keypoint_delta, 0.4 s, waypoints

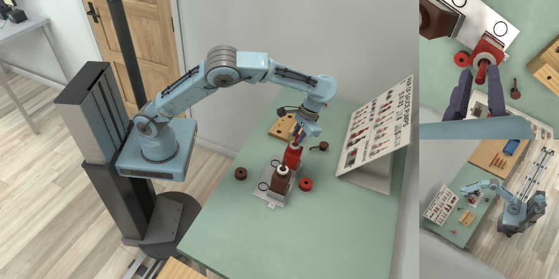R 279 732 725, -26 96 -7, -27 0 96, 24. Base. Camera 925, -3 72 70, 100 4 0

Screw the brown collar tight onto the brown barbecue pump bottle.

R491460499506500499501500498 B500500500
